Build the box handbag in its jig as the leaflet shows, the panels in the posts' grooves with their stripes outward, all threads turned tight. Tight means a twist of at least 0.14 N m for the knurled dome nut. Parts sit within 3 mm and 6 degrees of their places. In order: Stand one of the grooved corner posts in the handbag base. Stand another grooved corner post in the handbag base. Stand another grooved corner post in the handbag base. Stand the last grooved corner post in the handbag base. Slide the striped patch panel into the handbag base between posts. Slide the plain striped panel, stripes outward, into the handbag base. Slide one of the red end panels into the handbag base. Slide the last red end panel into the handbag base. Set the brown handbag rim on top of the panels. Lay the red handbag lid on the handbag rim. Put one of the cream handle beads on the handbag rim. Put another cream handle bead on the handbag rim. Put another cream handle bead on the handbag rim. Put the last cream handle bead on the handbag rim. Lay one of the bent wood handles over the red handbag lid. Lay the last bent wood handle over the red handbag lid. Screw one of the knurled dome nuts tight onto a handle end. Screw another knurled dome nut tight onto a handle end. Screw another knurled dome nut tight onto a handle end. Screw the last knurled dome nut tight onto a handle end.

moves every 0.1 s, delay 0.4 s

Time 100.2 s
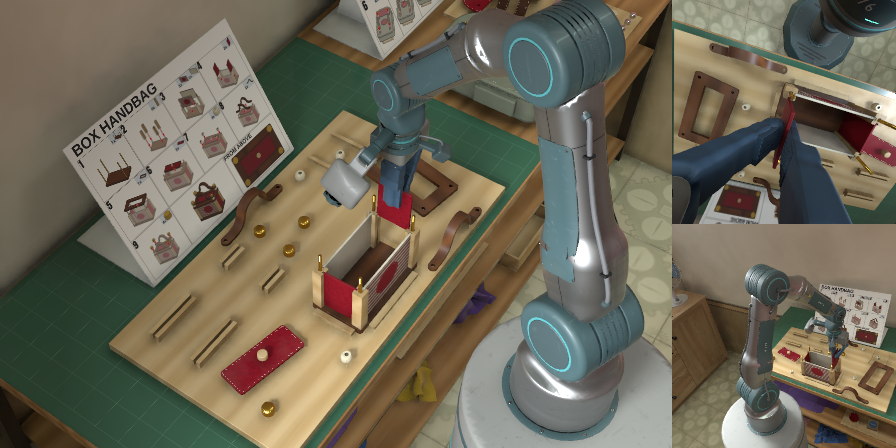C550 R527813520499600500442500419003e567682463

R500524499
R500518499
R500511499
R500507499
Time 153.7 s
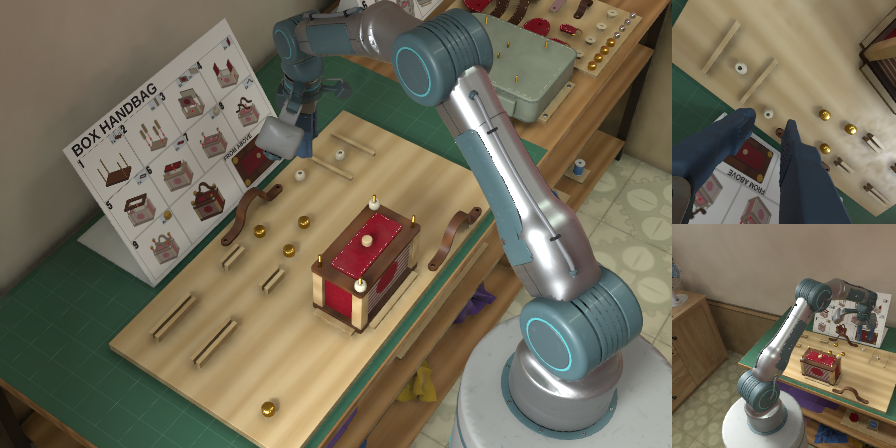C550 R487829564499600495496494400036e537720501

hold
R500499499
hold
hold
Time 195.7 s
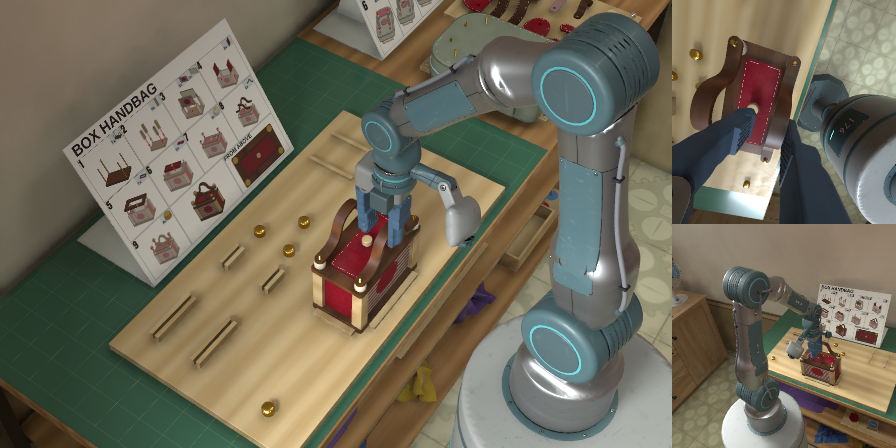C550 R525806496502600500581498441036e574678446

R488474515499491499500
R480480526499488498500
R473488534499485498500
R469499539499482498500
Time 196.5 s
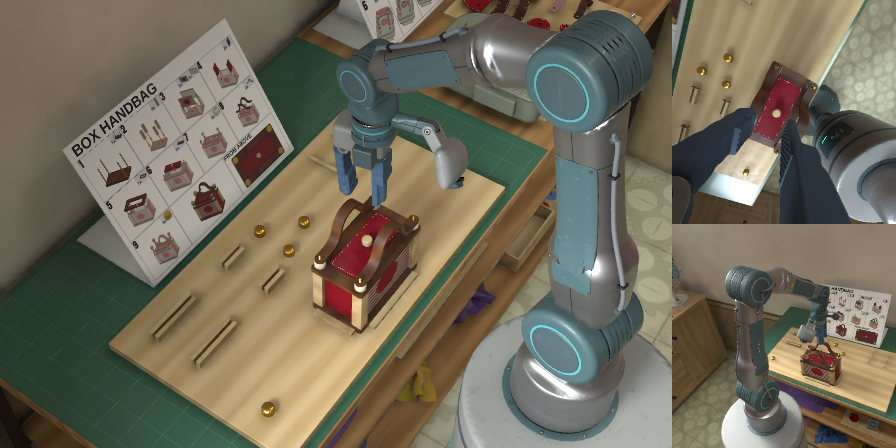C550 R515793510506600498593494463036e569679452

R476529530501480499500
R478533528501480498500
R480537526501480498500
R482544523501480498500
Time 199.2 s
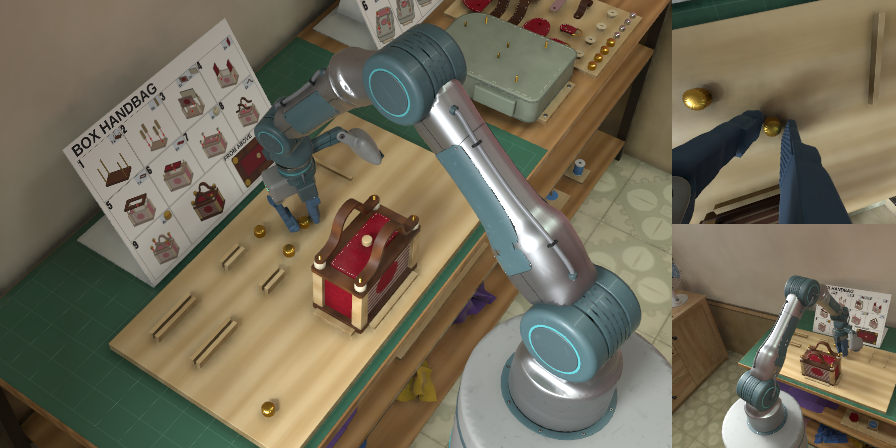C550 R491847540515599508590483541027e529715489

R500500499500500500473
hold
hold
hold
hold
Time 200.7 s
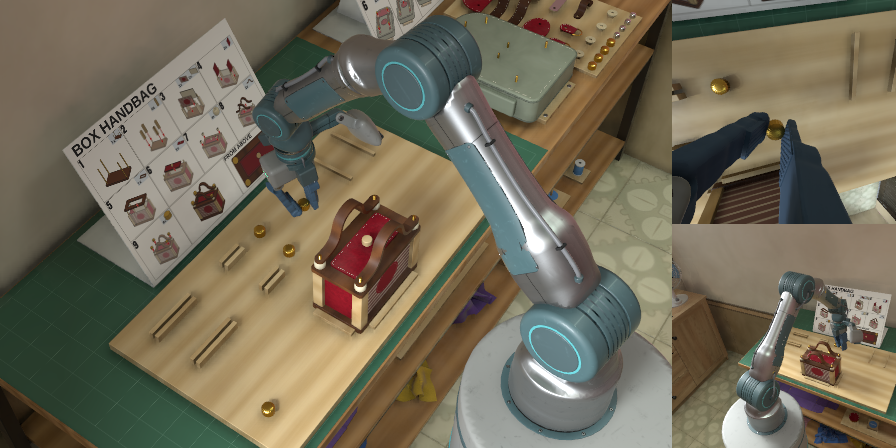C550 R491829538514599510586483549020e536704482

R507457463499489499500
R508467456499489499500
R509476451500489500500
R510488448500490500500
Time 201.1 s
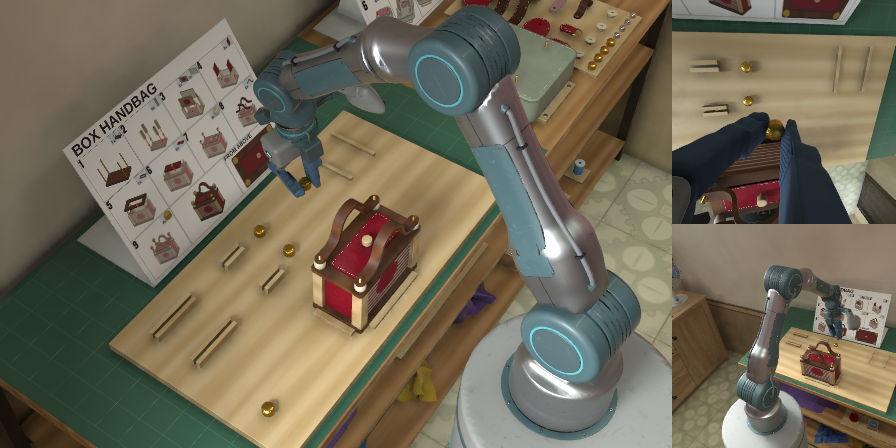C550 R492808529512599512577483561020e545692470

R510497448499491500500
R508509456499492500500
R506517466499494500500
R504520479499496500500
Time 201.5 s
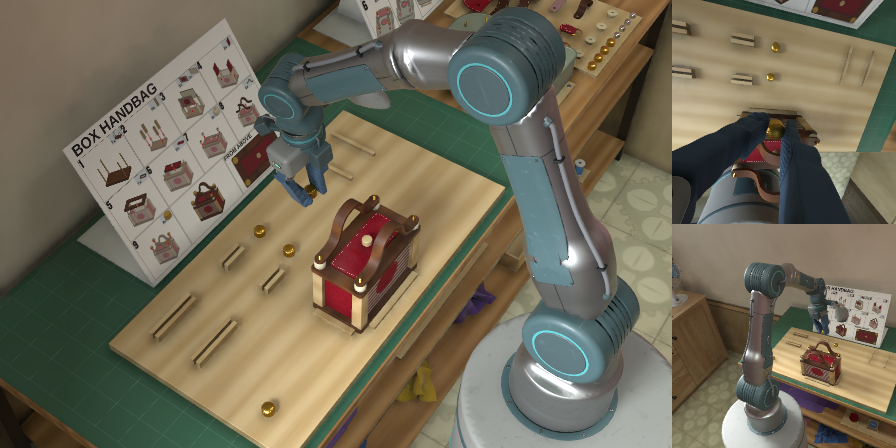C550 R495798511511598514567482572020e555684456

R503519489
R502516496
R501512499
R501509500
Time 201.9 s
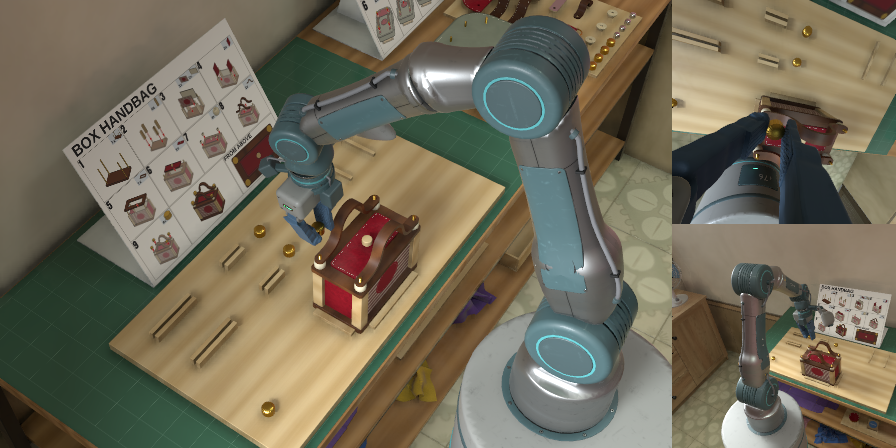C550 R497804496510598515560482578020e557682450

R501506500
R501503499
R501501499
hold
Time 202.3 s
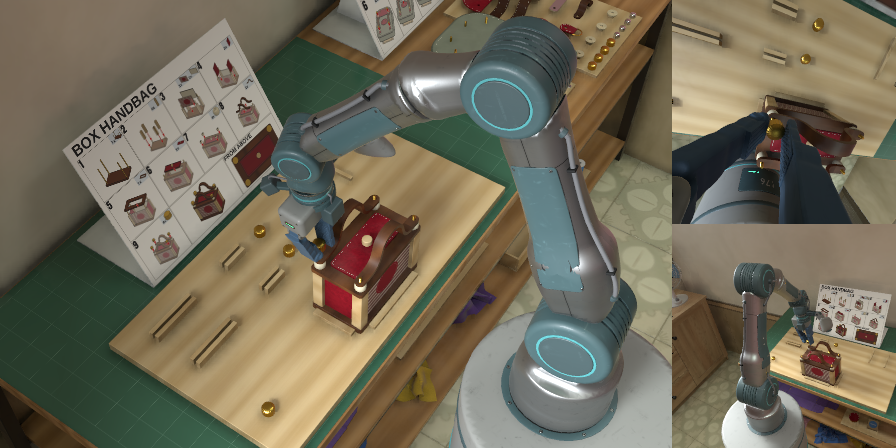C550 R497809496510599514560483578020e554683452

hold
R501499500
hold
hold
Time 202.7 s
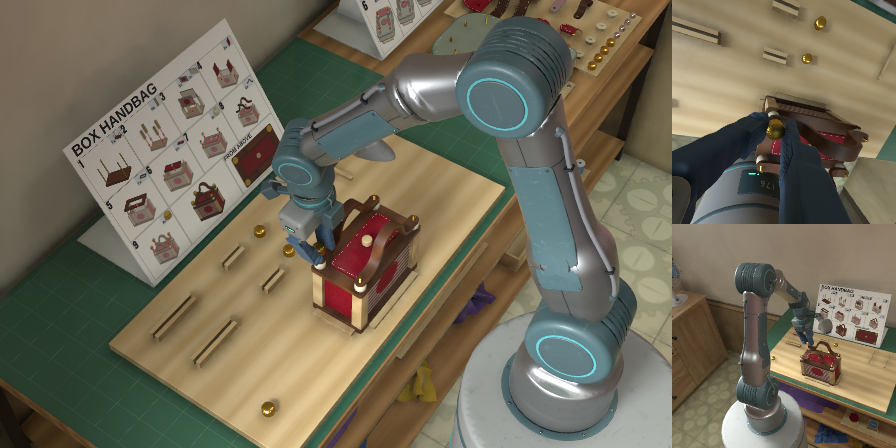C550 R497811495510599514560483578020e553683452

R501501500501499499500
R501504499502499498500
R501505499502500498500
R502505499
R502504500
R501503500
R501501500
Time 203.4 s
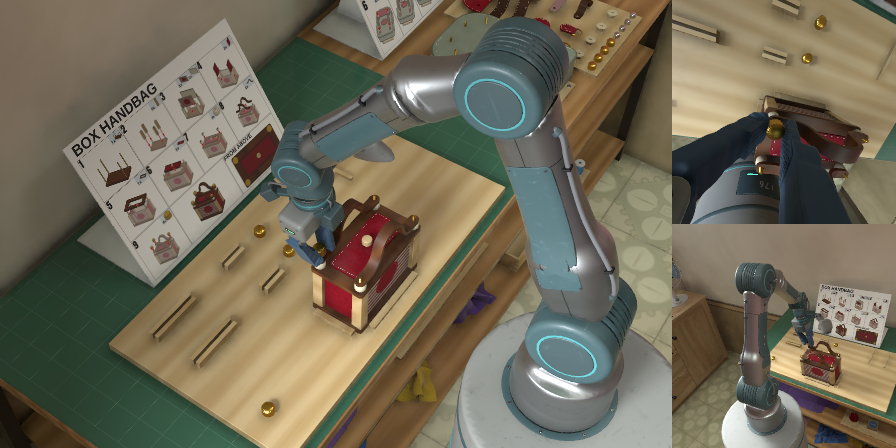C550 R497812495511598516559480578020e551684452

hold
hold
R503500498500524500500
R504500496500548500500
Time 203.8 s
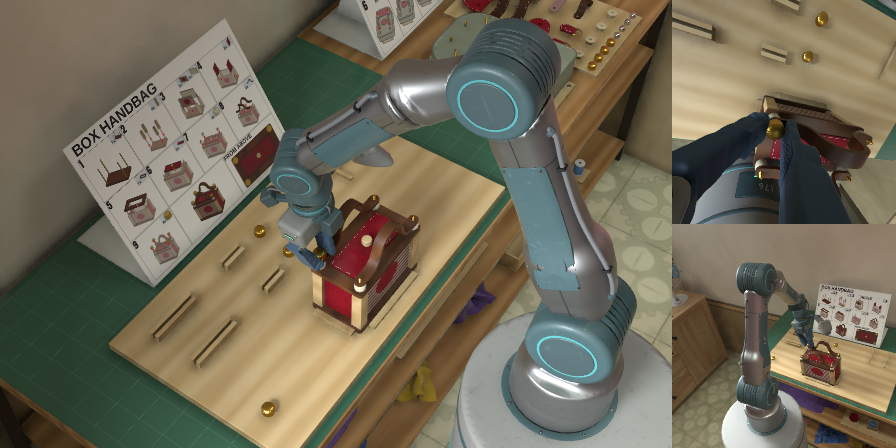C550 R498814495512598516559480578020e551685453

R504500494500562500500
R503500493500562500500
R501500493500563500500
R500500493499563500500
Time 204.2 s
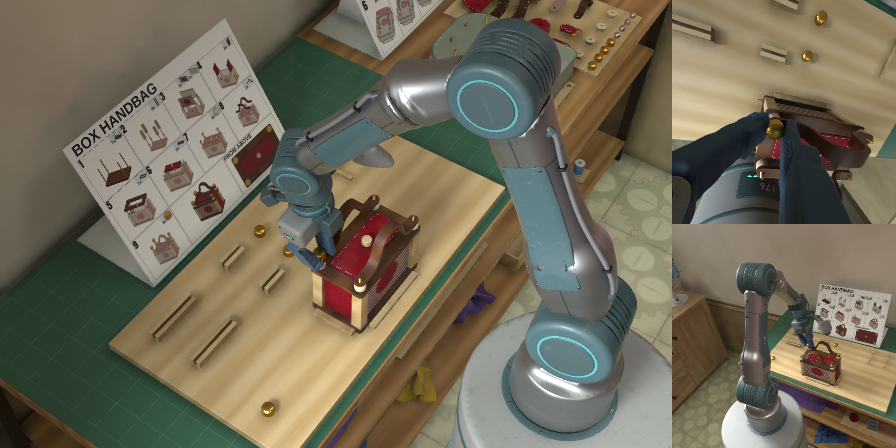C550 R498814495514598514574480564020e549685454

R499500494500563500500
R497500494500562500500
R496500495500563500500
R495500496499563501500
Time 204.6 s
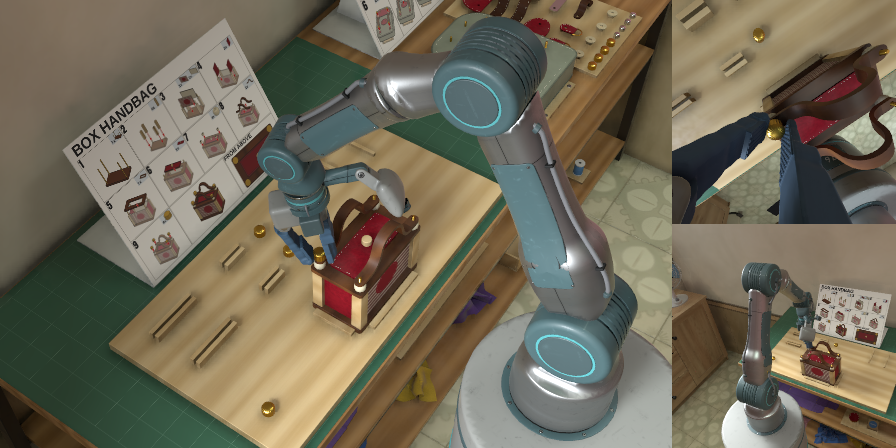C550 R499814492519598498597481485020e547687458

R495500498500563501500
R494500499500562500500
R494500500500562500500
R495500502500563501500
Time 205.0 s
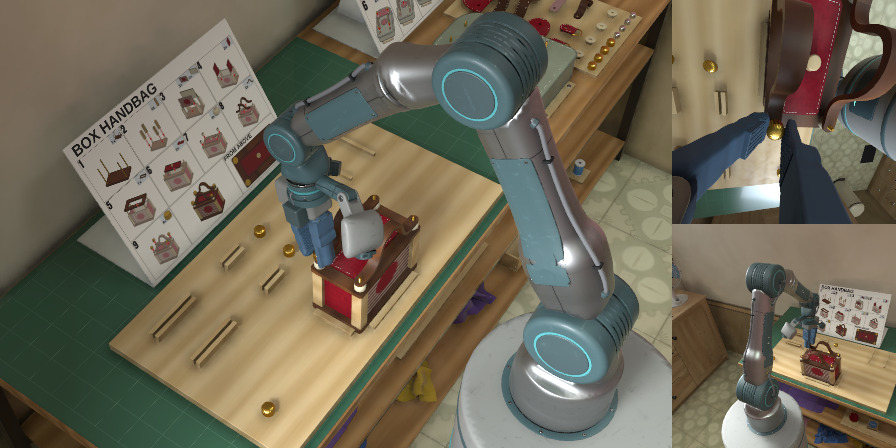C550 R497814490510598484551481416020e549687460

R495500503500563501500
R496500504500563501500
R497500505500562500500
R499500506500562500500
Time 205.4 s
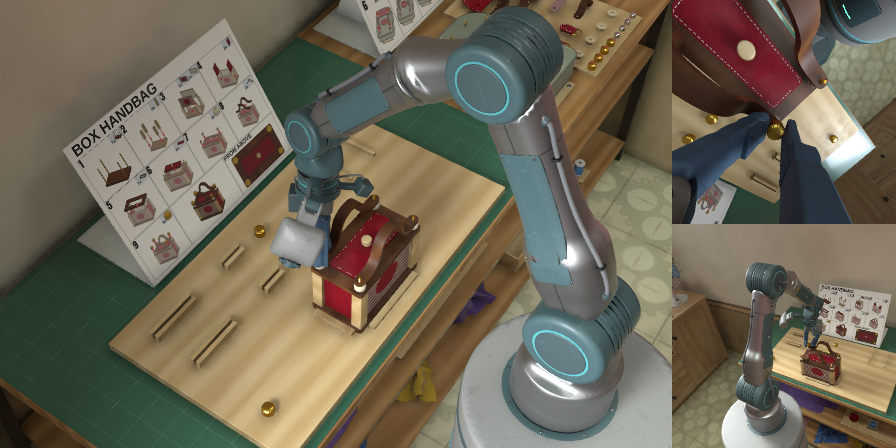C550 R494814490494598481470480407020e554685460

R500500506500557500500
R501500505501553501500
R502500505501550500500
R503500504501549500500
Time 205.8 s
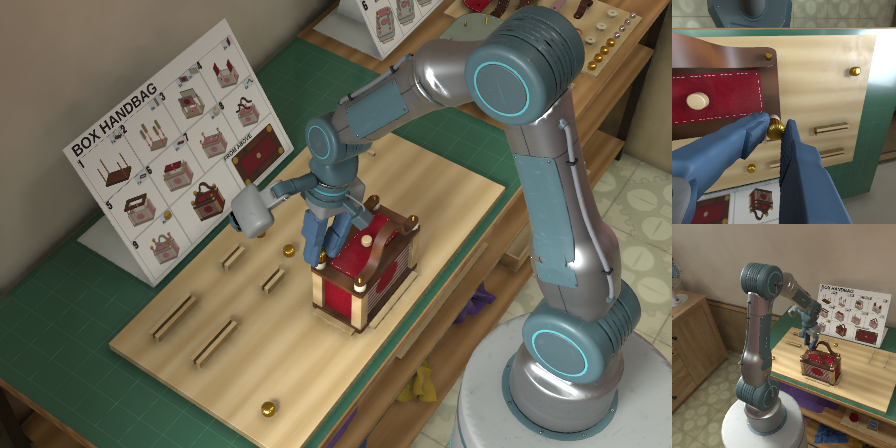C550 R493814492482598493409480463020e558683456

R504500504500548500500
R504500503500548501500
R505500503500548500500
R506500502500549500500
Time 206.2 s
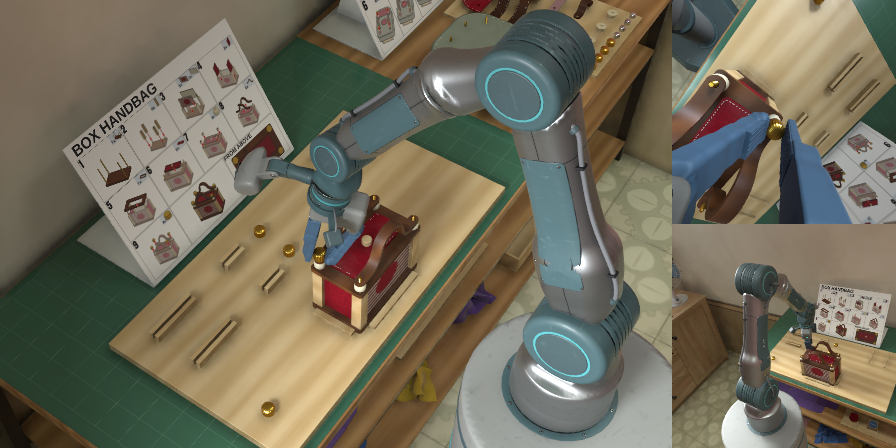C550 R493814494481598507408480535020e559682452

R506500501500552500500
R506500501500550500500
R505500500501532500500
R502500500501513500500
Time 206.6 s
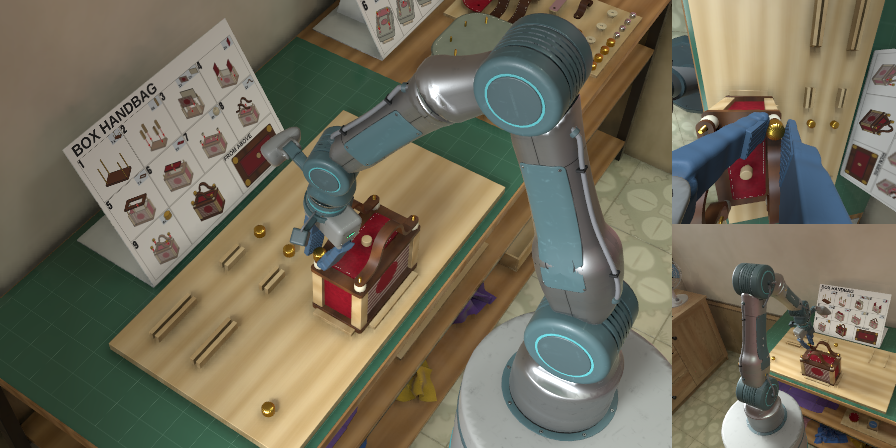C550 R494814496489598517450480584020e557682451

hold
hold
R501500500500500500510
R501500500500500500505
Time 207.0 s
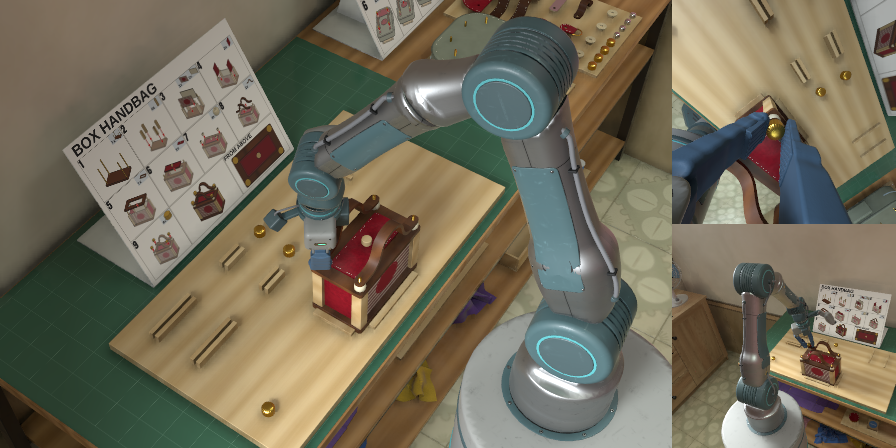C550 R496814496499598520502480598020e554683451

hold
hold
hold
hold
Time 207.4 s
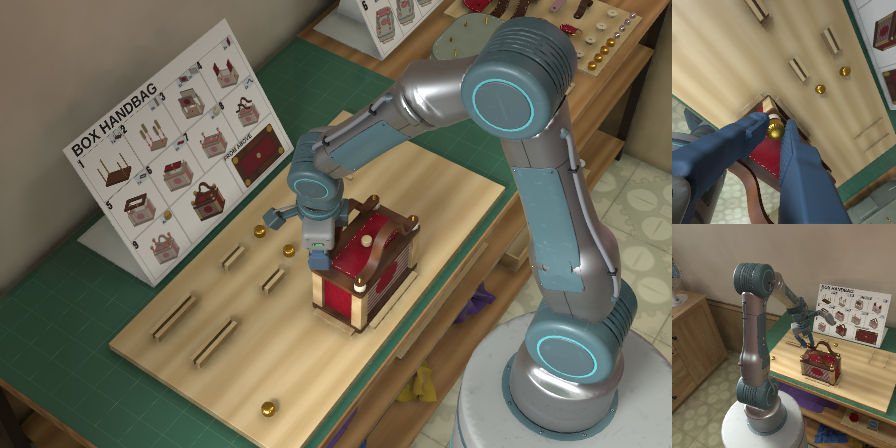C550 R496814496500598520503480598029e554683451

R501498499500498500500
R500496499498491500500
R498494500496481500500
R496494500496465500500
R495495499498452500500
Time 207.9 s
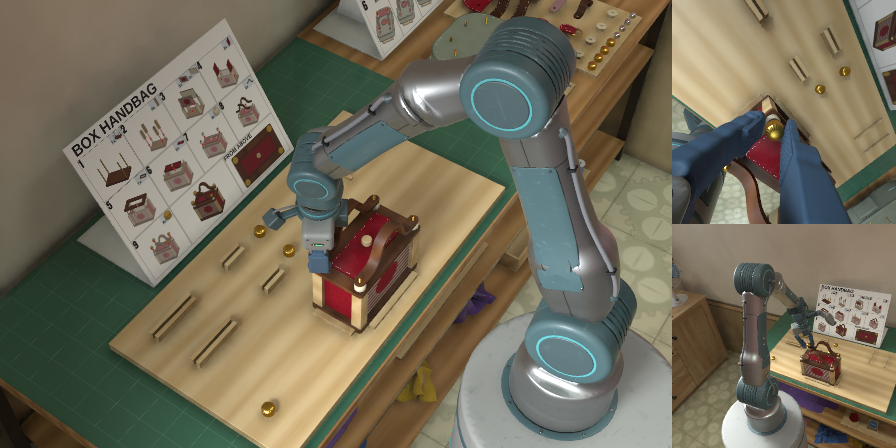C550 R496814496500598520503480598025e554683451

R496497497500446500500
R496497495501445500500
R497497495500446501500
R497496495500446501500
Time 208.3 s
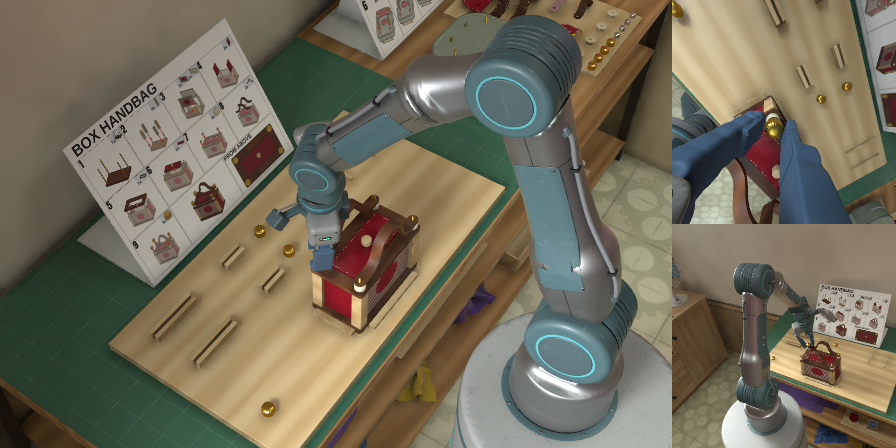C550 R494813496494599515469484594025e557682452

R499496494500445501500
R500497493500444500500
R501498492499443500500
R502499493499442500500
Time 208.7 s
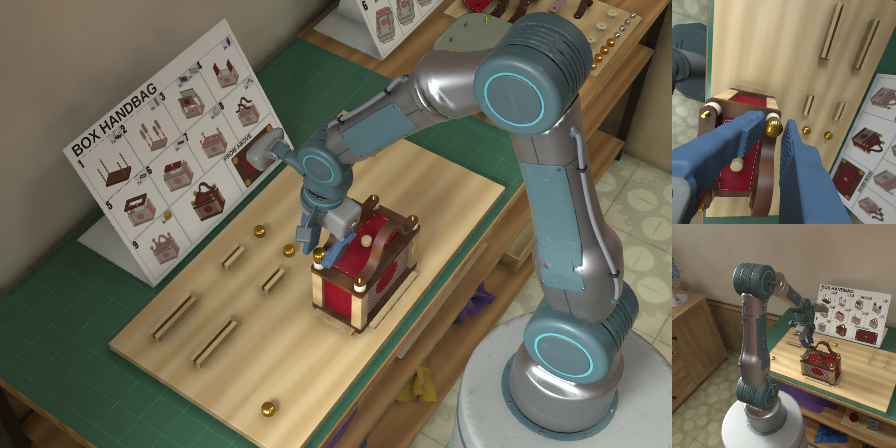C550 R493812495486599508413483547025e559682452

R504499494499441500500
R506499494500440500500
R507499494500440500500
R507499496500441500500
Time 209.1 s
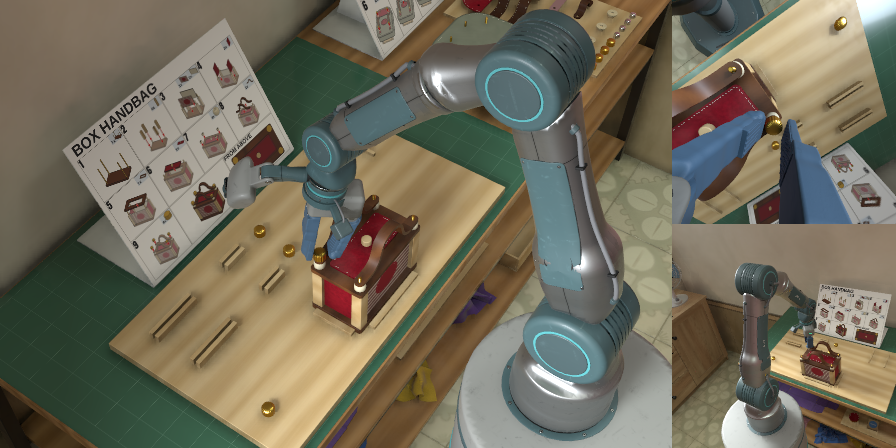C550 R492811492484599496405484472025e558682455

R507499498499441500500
R507499499499441499500
R508499500500441499500
R508499501500441500500
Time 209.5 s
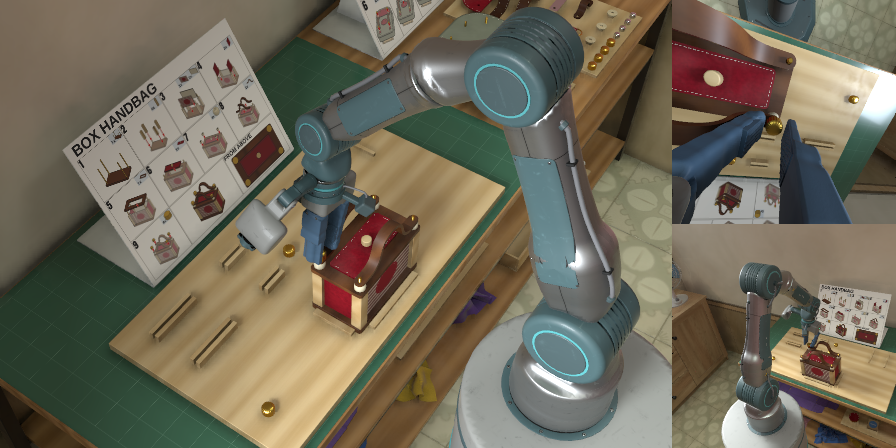C550 R494811490492599486457484411025e555684457

R508500503500441500500
R506502505500441500500
R505502506501441499500
R504501506501441499500
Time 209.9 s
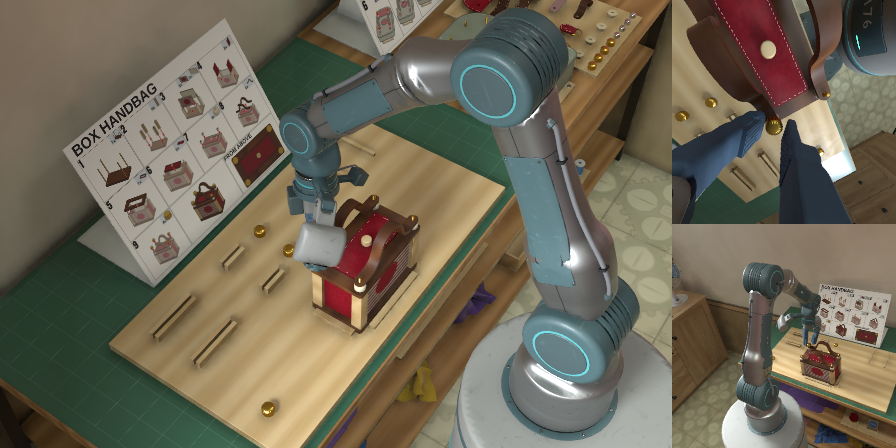C550 R497811490505599486536485408025e552685458

R503499506501441500500
R501499506500441500500
R499499507500442500500
R498501506500442500500
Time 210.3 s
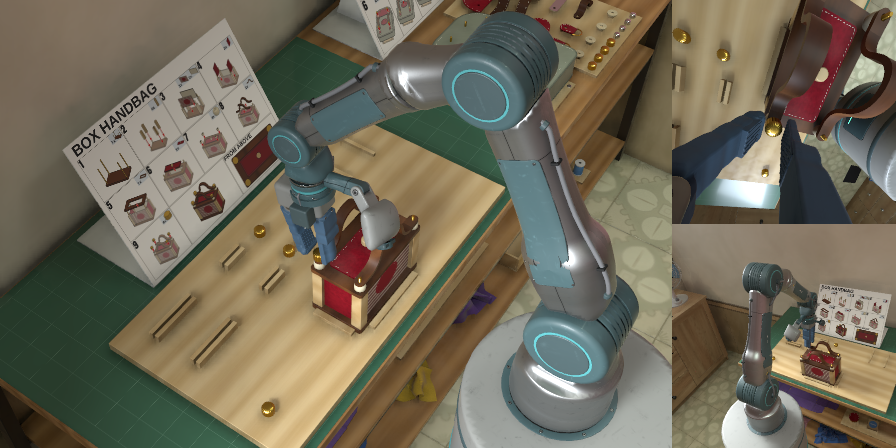C550 R499812492515599495592484465025e550686457

R498502504501449500500
R498503502501464500500
R498502500501480500475
R499500500500492501500
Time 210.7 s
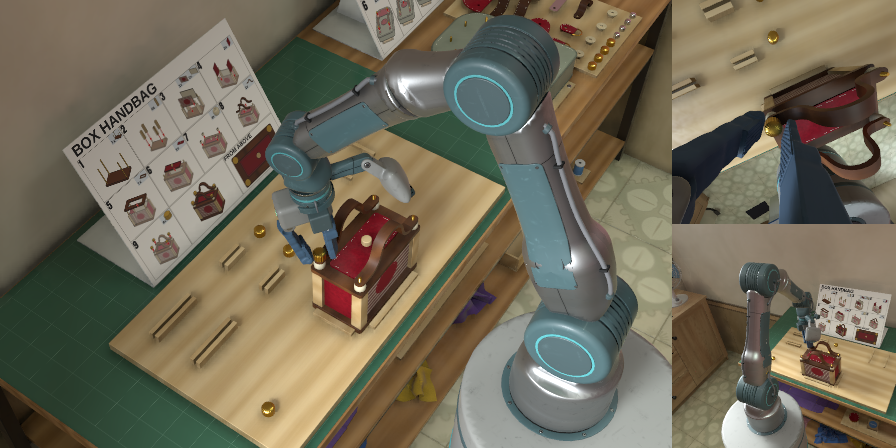C550 R499813495514599507589484543025e551685454

R501499500500498501500
R501499500
R502499499500512500500
R503499497500534500500
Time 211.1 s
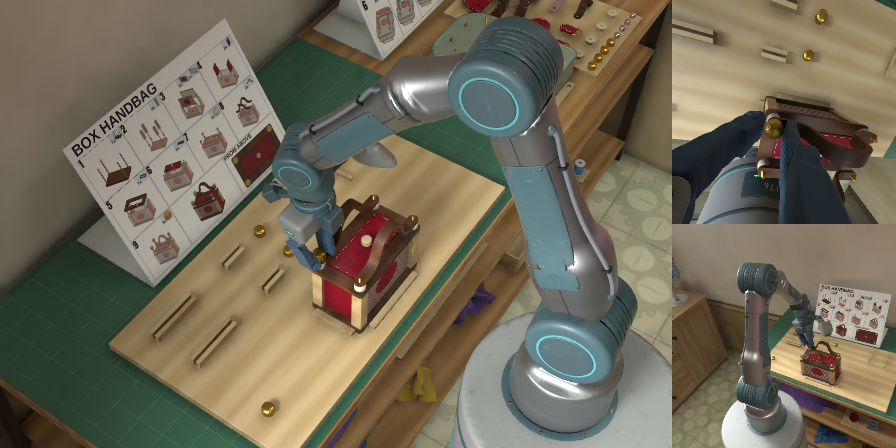C550 R497814495510599513560483578021e551684453

R504499495500551500500
R503499494500558500500
R502499494500558500500
R501499494500558500500
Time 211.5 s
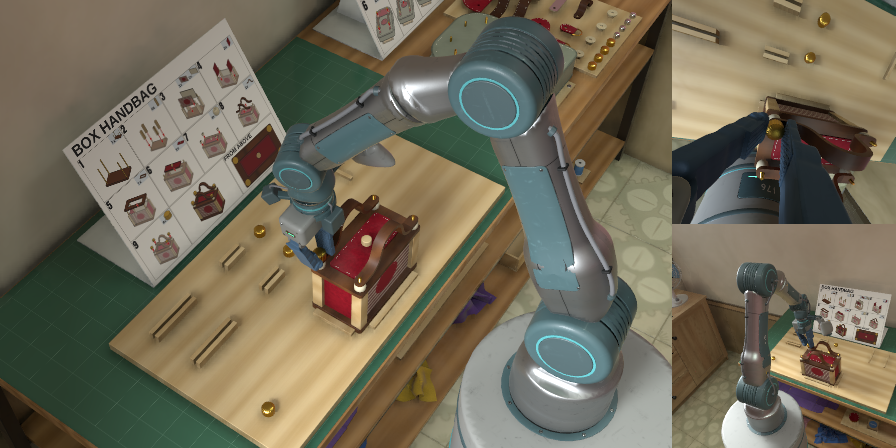C550 R498814495511599512568484572020e551685454

R500499494500558501500
R499499495500558501500
R498499495500558500500
R497499496500558500500
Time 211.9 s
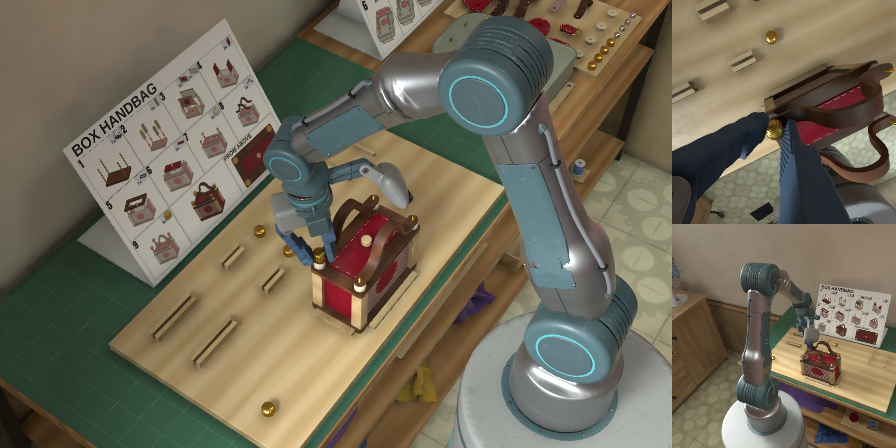C550 R499814493516599501599484502020e549686457

R496499497500559501500
R496499498500558501500
R495499499500558501500
R495499500500558501500
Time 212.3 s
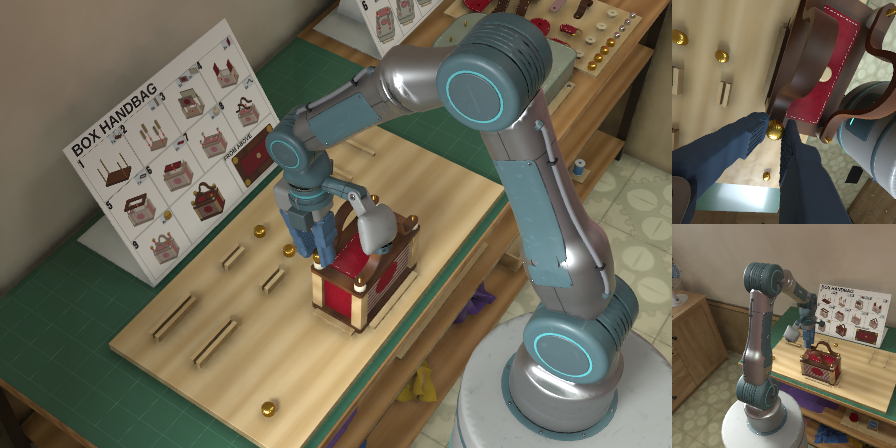C550 R498814491512599489569484430020e549687459

R495499501500558501500
R496499502500558500500
R497499504500558500500
R497499504500558500500
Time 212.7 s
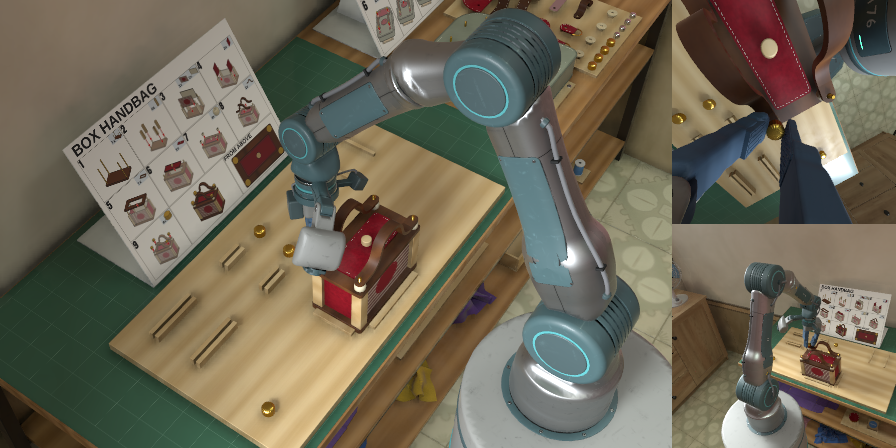C550 R495814490500599484496484401020e552685459

R498499505501558500500
R499499506501558500500
R501499506501557500500
R502499505501555500500
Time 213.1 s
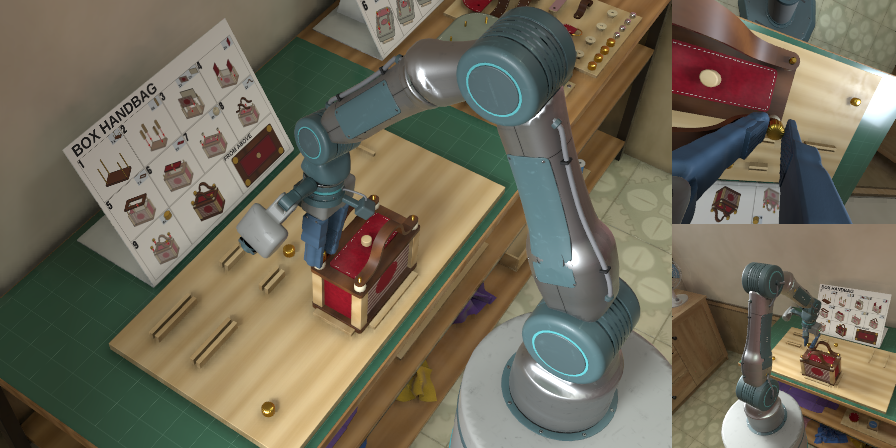C550 R493814491488599489426484435020e556684457

R503499505500554500500
R504499504500553500500
R505499504500553500500
R505499503500553500500
